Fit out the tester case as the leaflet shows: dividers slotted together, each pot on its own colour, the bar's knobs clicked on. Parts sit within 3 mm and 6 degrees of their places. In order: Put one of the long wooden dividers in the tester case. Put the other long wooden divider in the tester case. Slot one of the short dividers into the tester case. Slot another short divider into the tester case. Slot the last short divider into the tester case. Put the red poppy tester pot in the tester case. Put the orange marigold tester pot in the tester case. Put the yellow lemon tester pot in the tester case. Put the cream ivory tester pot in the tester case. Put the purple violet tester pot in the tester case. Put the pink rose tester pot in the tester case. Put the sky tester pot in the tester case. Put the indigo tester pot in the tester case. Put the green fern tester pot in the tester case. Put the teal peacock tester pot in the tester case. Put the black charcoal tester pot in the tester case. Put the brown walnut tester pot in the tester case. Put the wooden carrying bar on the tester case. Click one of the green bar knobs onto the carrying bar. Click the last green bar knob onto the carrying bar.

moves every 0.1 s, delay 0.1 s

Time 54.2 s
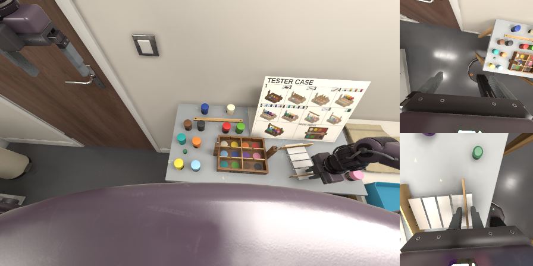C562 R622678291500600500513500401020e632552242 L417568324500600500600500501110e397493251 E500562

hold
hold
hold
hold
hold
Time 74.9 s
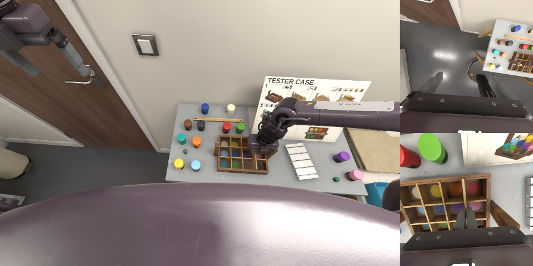C562 R563671315500600500600500494003e615557285 L417568324500600500600500501110e397493251 E500562

R501505499
R501505499
R500505499
R500505499
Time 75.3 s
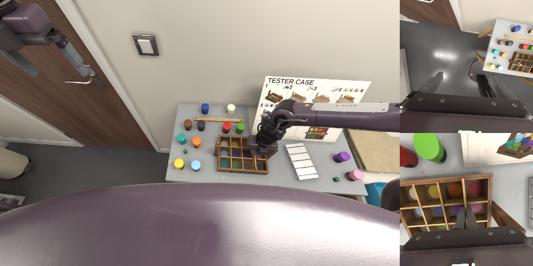C562 R563674315500600500600500494003e614558286 L417568324500600500600500501110e397493251 E500562

R500505499
R500505499
R500505499
hold
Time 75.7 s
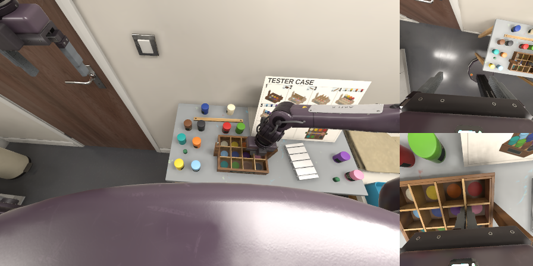C562 R563676315500600500600500494003e613560287 L417568324500600500600500501110e397493251 E500562

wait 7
R500499499500500500540
R500499499500500500540
R500500500500500500540
R500500499500500500540
R500499499501500500540
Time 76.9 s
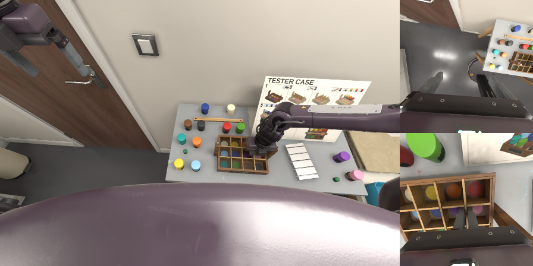C562 R563677315500600500600500494014e613560287 L417568324500600500600500501110e397493251 E500562

R500499499501500500527
hold
hold
hold
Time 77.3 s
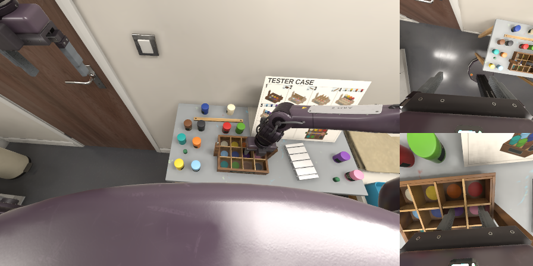C562 R563677315500600500600500494056e613560287 L417568324500600500600500501110e397493251 E500562

hold
R500493499
R500482499
R497471503500499500500
R492462508500497500500
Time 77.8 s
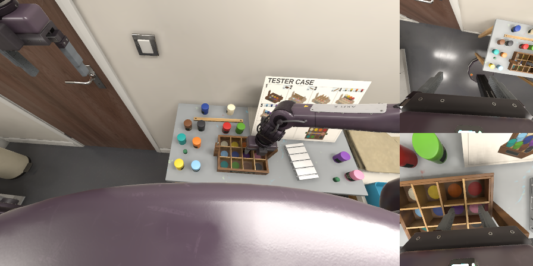C562 R563673315500600501600500494056e614558286 L417568324500600500600500501110e397493250 E500562

R484463518499493500500
R476473529499488500500
R470481536500485500500
R468484538500484500500e465491532
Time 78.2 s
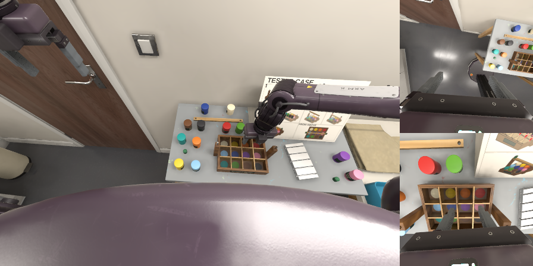C562 R556659324500600500600500505056e611553291 L417568324500600500600500501110e397493251 E500562

R468485537500485500500
R468485537500485500500
R471494533500486500500
R477509526501489500500
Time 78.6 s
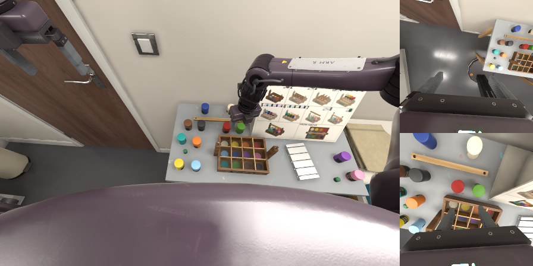C562 R542651341500600500596500528056e596548302 L417567324500600500600500501110e398492250 E500562

R486519517501493500500
R495520507
R500514500
R502507498
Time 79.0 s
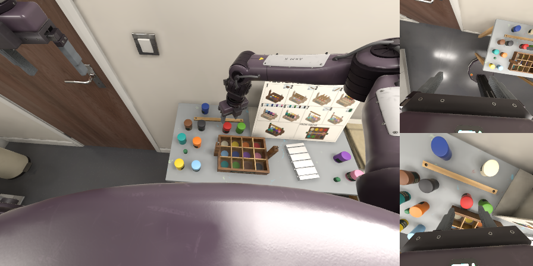C562 R534658349500600500592500539056e585552307 L417567324500600500600500501110e398492250 E500562

hold
R501500499
hold
hold
